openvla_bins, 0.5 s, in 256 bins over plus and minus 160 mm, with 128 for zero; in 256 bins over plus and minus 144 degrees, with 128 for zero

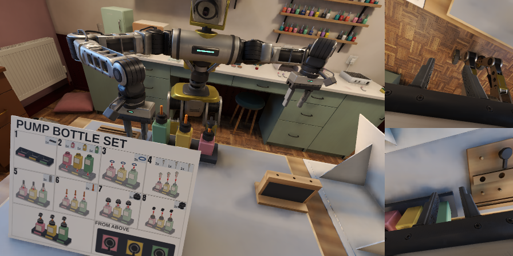R -177 24 555, -10 78 62, -99 -17 4, 38. L 406 -99 700, -11 78 62, -99 -6 -10, 52. Base. Camera 533, 11 -78 -62

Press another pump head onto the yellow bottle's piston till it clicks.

32 150 138 128 128 128 89 128 128 128 128 128 128 121 128 128 128
